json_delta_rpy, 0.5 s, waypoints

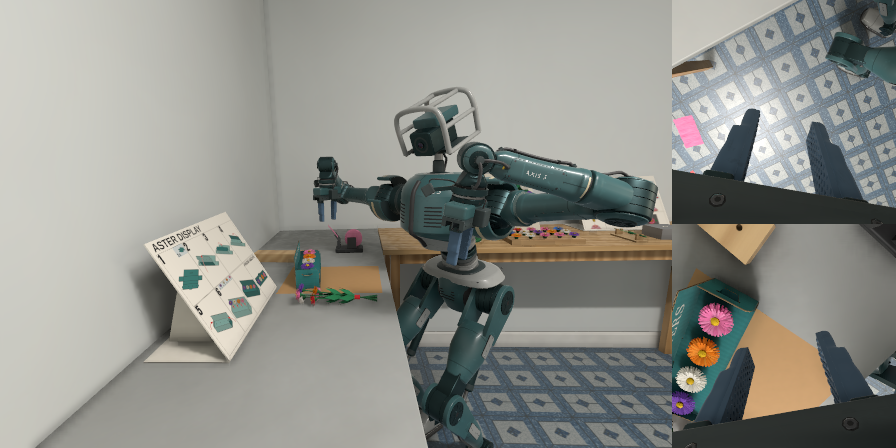R 247 -364 191, 2 -1 -100, -98 -17 -1, 53. L 351 315 203, 2 -15 -99, -98 -21 1, 40. Base. Camera 950 745 416, -55 -82 -19, -83 56 -4

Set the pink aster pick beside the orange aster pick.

{"right": {"position": {"x": -37.4, "y": -5.3, "z": 18.1}, "rotation": {"roll": 0.0, "pitch": 0.2, "yaw": 0.0}}, "left": {"position": {"x": -0.1, "y": -0.2, "z": -0.1}, "rotation": {"roll": 0.0, "pitch": 0.1, "yaw": 0.0}}, "base": {"forward": 0.0, "left": 0.2, "turn_left": 0.0}}
